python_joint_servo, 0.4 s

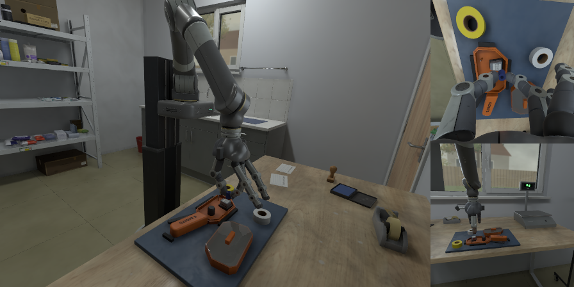R joints 62 50 28 98 -44 43 -19, 509 -373 86, 6 -1 -100, 99 -14 7, 12, tips 0 -19 176, 30 111 168, 0 16 178, -30 114 166. Torso joints 911. Base. Camera 727 -925 406, -43 86 -27, 88 47 7
arm.servo_j([1.074, 0.868, 0.487, 1.716, -0.770, 0.744, -0.337])
arm.gripper.move(0.012)
arm.move_thumb(0.000, -0.019, 0.176)
arm.move_index(0.030, 0.111, 0.168)
arm.move_middle(0.000, 0.016, 0.178)
arm.move_ring(-0.030, 0.114, 0.166)
torso.move(0.911)
base.move(0.000, 0.000, 0.000)

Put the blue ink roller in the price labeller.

arm.servo_j([1.167, 0.820, 0.536, 1.883, -0.816, 0.664, -0.545])
arm.gripper.move(0.000)
arm.move_thumb(0.000, -0.015, 0.175)
arm.move_index(0.030, 0.111, 0.167)
arm.move_middle(0.000, 0.010, 0.177)
arm.move_ring(-0.030, 0.116, 0.164)
